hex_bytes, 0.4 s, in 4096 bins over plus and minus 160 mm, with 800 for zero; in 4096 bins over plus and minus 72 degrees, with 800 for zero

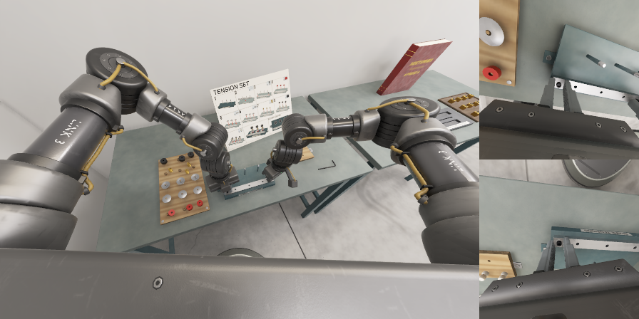R 137 604 339, -8 99 10, -80 0 -60, 18. L -52 606 281, 10 99 0, 93 -9 36, 17. Base. Camera 647, 0 81 59, 100 0 0

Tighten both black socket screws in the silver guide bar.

8007EE80972982127ED6F7F78047F67D38AA262D7A800800800
